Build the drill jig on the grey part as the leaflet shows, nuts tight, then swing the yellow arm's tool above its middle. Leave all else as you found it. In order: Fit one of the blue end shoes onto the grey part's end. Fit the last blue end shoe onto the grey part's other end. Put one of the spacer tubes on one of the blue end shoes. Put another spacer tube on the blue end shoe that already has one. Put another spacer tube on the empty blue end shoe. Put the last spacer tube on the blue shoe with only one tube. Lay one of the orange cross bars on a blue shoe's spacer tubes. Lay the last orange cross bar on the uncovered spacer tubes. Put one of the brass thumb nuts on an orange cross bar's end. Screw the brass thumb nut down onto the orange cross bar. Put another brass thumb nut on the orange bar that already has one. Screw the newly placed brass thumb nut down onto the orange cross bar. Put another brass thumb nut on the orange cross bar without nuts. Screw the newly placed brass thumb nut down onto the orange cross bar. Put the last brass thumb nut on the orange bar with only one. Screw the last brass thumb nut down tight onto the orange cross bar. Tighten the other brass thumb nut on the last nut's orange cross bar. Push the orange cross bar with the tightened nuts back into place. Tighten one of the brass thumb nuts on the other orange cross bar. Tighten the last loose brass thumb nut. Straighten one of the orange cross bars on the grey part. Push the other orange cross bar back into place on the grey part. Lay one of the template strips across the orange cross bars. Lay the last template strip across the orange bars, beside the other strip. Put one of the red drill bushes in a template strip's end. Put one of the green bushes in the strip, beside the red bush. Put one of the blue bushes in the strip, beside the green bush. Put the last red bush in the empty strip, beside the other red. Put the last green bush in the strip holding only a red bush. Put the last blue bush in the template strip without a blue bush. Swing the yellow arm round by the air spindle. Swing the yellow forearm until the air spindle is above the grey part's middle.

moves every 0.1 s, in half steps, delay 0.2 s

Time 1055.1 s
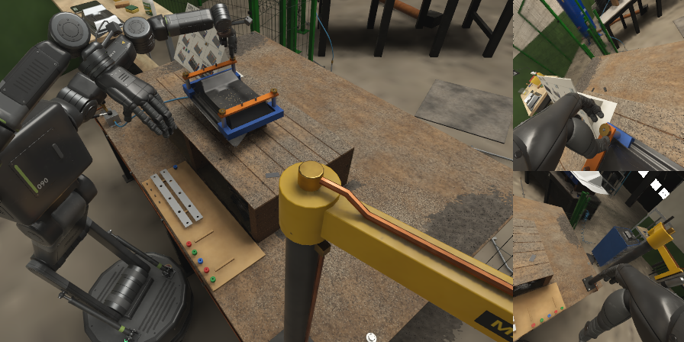C546 R431613399499600500594500466096t515488623i521606624m504606625r487607622l472604602e366593345 L465669590500600500496500400035t515478624i524429626m506428625r490460566l478461560e389621536

hold
hold
L494498498
hold
hold
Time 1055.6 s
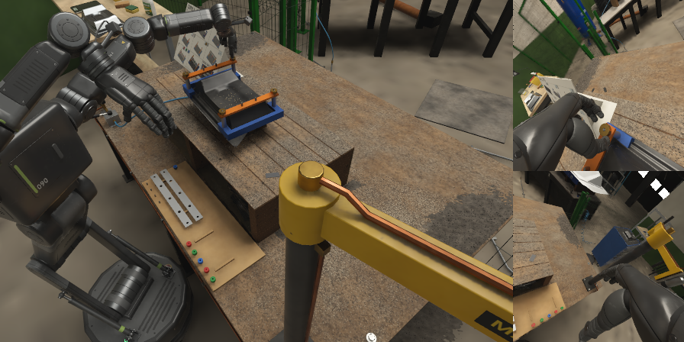C546 R431613399499600500594500466096t515488623i521606624m504606625r487607622l472604602e366593345 L465669590500600500496500400035t515478624i524429626m506428625r490460566l478461560e388621536

L495496496
hold
L497498497
L496508499499494502500
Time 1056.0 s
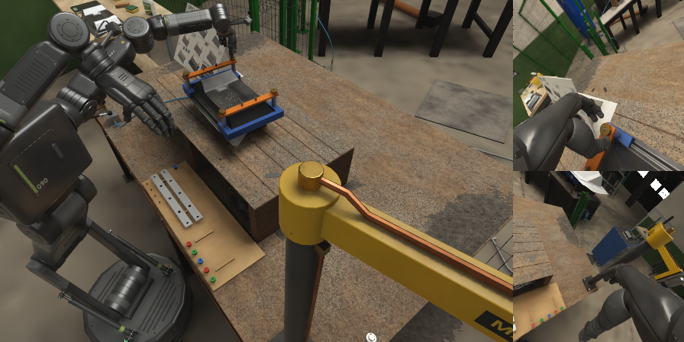C546 R431613399499600500594500466096t515488623i521606624m504606625r487607622l472604602e366593345 L464669590500600500496500400035t515478624i524429626m506428625r490460566l478461560e388621536

L494518498499488502500
L494520498500490500500
L497518497
L497510497
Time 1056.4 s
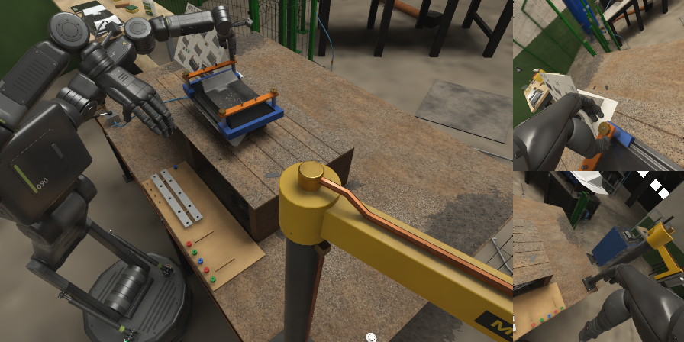C546 R431613399499600500594500466096t515488623i521606624m504606625r487607622l472604602e366593345 L464672590499600500502500400035t515478624i524429626m506428625r490460566l478461560e390622535

hold
hold
hold
hold
Lt500499500i500504499m500501500
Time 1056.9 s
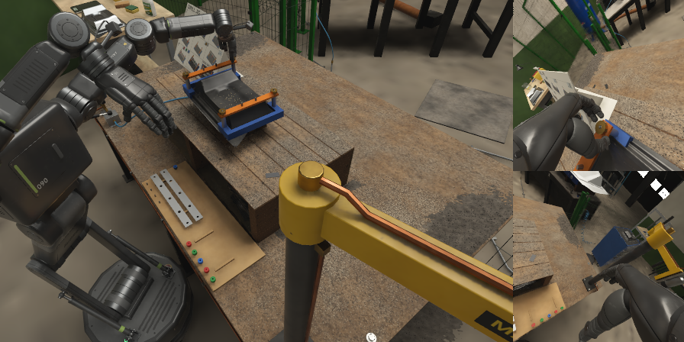C546 R431613399499600500594500466096t515488623i521606624m504606625r487607622l472604602e366593345 L464674590500600500502500400035t515478624i524429626m506428625r490460566l478461560e390623535

Lt500493500i500506499m500507500
Lt500489501m500511501
Li500504500
Lt500499500i500503501m500502500
L494498498t500502499i500503501m500499499
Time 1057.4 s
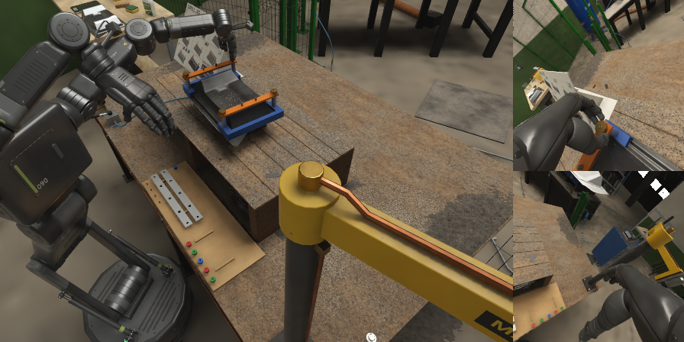C546 R431613399499600500594500466096t515488623i521606624m504606625r487607622l472604602e366593345 L464674590500600500502500400021t515471625i524435625m506436626r490460566l478461560e390623535

Lt500493498i500500499m500505498
Lt500485496i499503498m500508497r500500498l500499498
Lt501481495i499505498m500509497r500500497l501500497
Li499506498m500509497r500500497l501499497
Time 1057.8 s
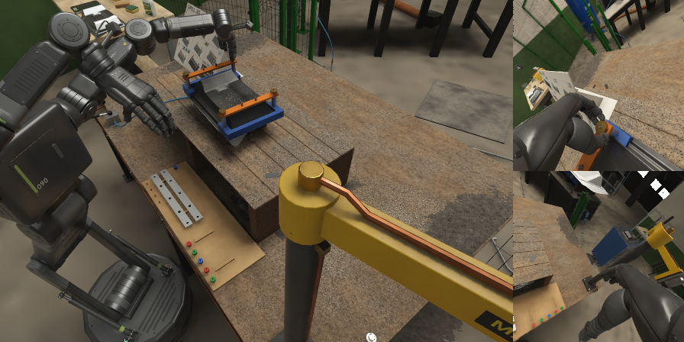C546 R431613399499600500594500466096t515488623i521606624m504606625r487607622l472604602e366593345 L464674590500600500502500400020t515471624i524435625m506436626r490460566l478461559e389623536

Lr500500497l501499497
Li499507498m500510496r500500497
Lt502483495r500500497l500500498
Lt502482495r500500497l500500498
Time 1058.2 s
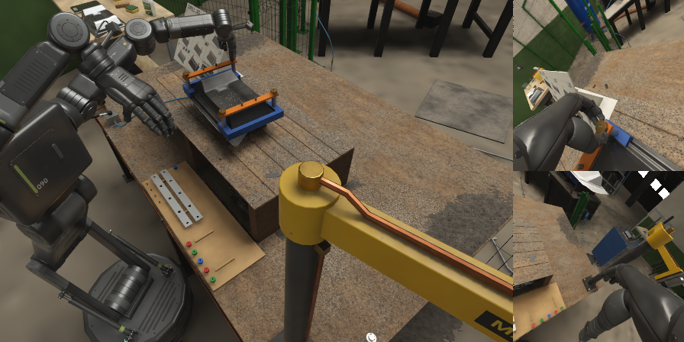C546 R431613399499600500594500466096t515488623i521606624m504606625r487607622l472604602e366593345 L464674590500600500502500400019t515470625i524436625m506436626r490460561l479460555e389623536

Ll500500498
Lt502481494m499510496r500499497l500499498
L496496499500506500500l500499498
L496496499500518500500t502480494i499507498m499511496
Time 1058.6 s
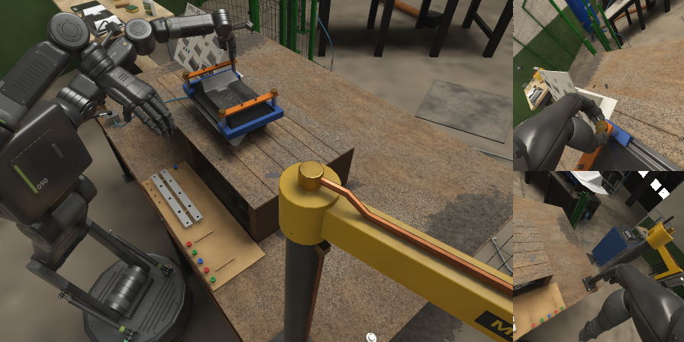C546 R431613399499600500594500466096t515488623i521606624m504606625r487607622l472604602e366593345 L464674590500600500502500400019t515470625i524436625m507437626r490460558l479459553e389623536

L496496499500528500500r500499499l500499499
L497496497498534499500i498508498
L497496497500534500500t501479494r499499499
L497498497500534500500t500479493i499509497r499499499
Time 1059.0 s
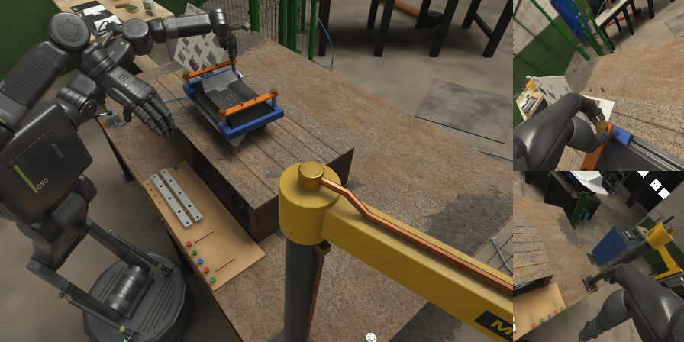C546 R431613399499600500594500466096t515488623i521606624m504606625r487607622l472604602e366593345 L464674590499600500485499401018t517470625i524435625m506437626r490458557l478458551e384625539

L497498497500534500500
L499498497500534500500i499510497m500511495r500499500
L499498497501530498500
L497496497501522498500
